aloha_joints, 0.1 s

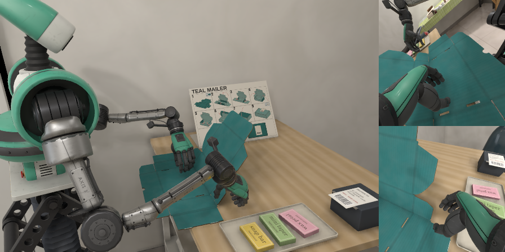R joints 4 25 11 106 46 -78 23, 463 -283 60, -8 53 -84, 96 -19 -21, 44, tips 15 17 124, 21 76 126, 4 76 125, -13 77 122, -28 79 109. L joints 44 23 -49 80 78 -77 -63, 457 23 35, -2 -1 -100, 15 99 -2, 43, tips 15 -18 124, 21 -76 125, 4 -76 125, -13 -77 122, -27 -79 109. Torso joints 317. Base. Camera -45 -987 624, 45 82 -35, 86 -50 -5
[0.770, 0.404, -0.862, 1.402, 1.354, -1.340, -1.092, 0.45, 0.015, -0.018, 0.124, 0.021, -0.076, 0.125, 0.004, -0.076, 0.125, -0.013, -0.077, 0.122, -0.027, -0.079, 0.109, 0.062, 0.436, 0.188, 1.841, 0.807, -1.357, 0.395, 0.46, 0.015, 0.017, 0.124, 0.021, 0.076, 0.126, 0.004, 0.076, 0.125, -0.013, 0.077, 0.122, -0.028, 0.079, 0.109, 0.317, 0.000, 0.000, 0.000]

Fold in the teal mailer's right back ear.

[0.773, 0.426, -0.844, 1.388, 1.354, -1.335, -1.087, 0.46, 0.015, -0.017, 0.124, 0.021, -0.076, 0.125, 0.004, -0.076, 0.125, -0.013, -0.077, 0.121, -0.027, -0.079, 0.109, 0.163, 0.428, 0.116, 1.759, 0.792, -1.356, 0.386, 0.45, 0.015, 0.018, 0.124, 0.021, 0.076, 0.126, 0.004, 0.076, 0.125, -0.013, 0.076, 0.122, -0.028, 0.079, 0.109, 0.317, -0.012, 0.004, -0.034]
